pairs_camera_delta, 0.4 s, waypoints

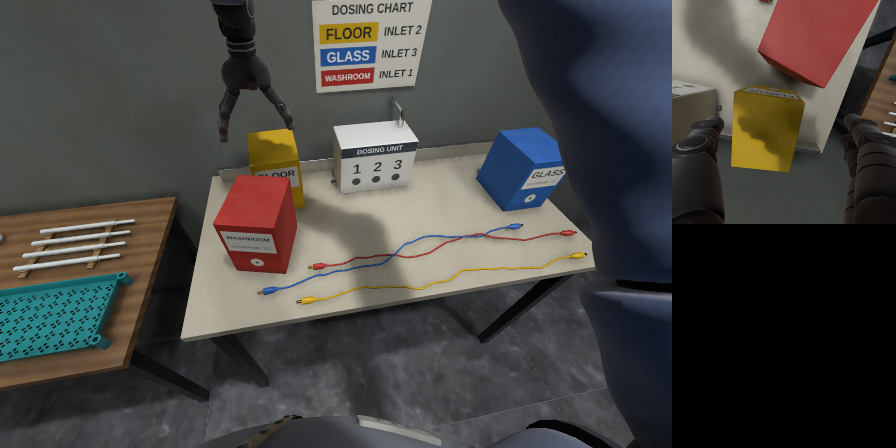R -216 -264 733, -4 67 74, -94 22 -25, 152, tips 0 -92 177, 15 90 178, -15 90 178. Base. Head 0 48. Camera 687, 0 -66 -75

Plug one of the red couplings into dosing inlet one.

position x=+15 y=+7 z=+10 rotation rx=+0.0 ry=+4.6 rz=+2.2 thumb thumb_x=+0 thumb_y=+0 thumb_z=+0 index index_x=+0 index_y=+0 index_z=+0 middle middle_x=+0 middle_y=+0 middle_z=+0 | base forward=+0 left=+1 turn_left=+0.0 | head pan=+0.0 tilt=-0.1
